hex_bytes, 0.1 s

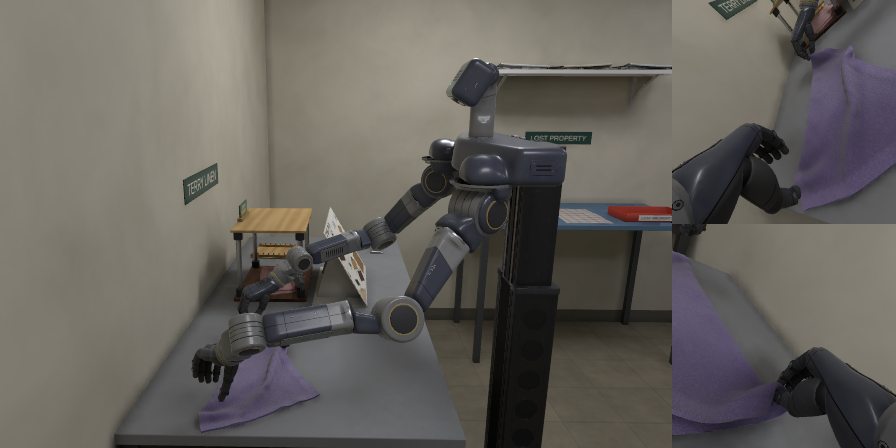R -257 656 1414, -25 97 -6, -88 -25 -40, 0, tips 16 42 125, 21 59 125, 4 55 127, -12 50 122, -28 51 109. L -261 622 1001, -24 97 6, 48 18 -86, 47, tips 15 -15 124, 21 -78 126, 4 -78 125, -12 -78 122, -27 -80 110. Base. Camera 1508, 0 24 97, 100 0 0

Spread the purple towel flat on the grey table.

8137FF7FF800800800FFF8008008008008008008008008008008008008008008008C08397B77C781575D804800800800800800800800800800800800800800800800800800800
